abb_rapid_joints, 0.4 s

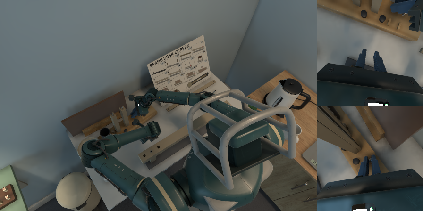R joints 58 4 -71 49 -103 51 142, 585 65 56, 19 54 -82, 95 -32 0, 10. L joints 87 25 -117 113 -126 71 -69, 418 85 91, 34 7 -94, 20 -98 0, 23. Torso joints 487. Base. Camera -21 291 1220, 42 -29 -86, -56 -83 0
T_ROB_R: MoveAbsJ [58.4,4.5,-71.0,49.5,-103.2,51.2,142.4], vmax, fine, tool0;
T_ROB_R: g_MoveTo 9.5;
T_ROB_L: MoveAbsJ [86.7,24.5,-117.1,112.6,-125.5,71.2,-68.8], vmax, fine, tool0;
T_ROB_L: g_MoveTo 22.8;
Set_torso [487.1];
Set_base [0.0,0.0,0.0];

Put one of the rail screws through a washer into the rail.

T_ROB_R: MoveAbsJ [60.2,6.9,-71.1,55.0,-103.9,53.6,146.6], vmax, fine, tool0;
T_ROB_R: g_MoveTo 0.2;
